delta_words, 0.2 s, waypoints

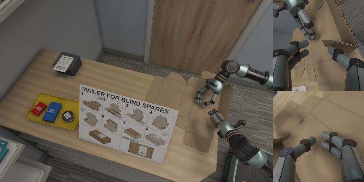R 366 878 482, -51 67 -53, -44 32 84, 10, tips 0 -15 145, 12 13 147, -12 12 145. L 393 827 372, -8 59 80, 52 71 -47, 41, tips 0 29 145, 12 -29 146, -12 -29 146. Base. Camera 905, 1 84 53, 100 -1 0

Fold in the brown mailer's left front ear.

R right 3 down 20 near 1 tipright 1 open 18t500500500i500500500m500538506 L left 2 down 2 away 1 tipaway 0 open 1t500500500i500500500m500500500 B500500500
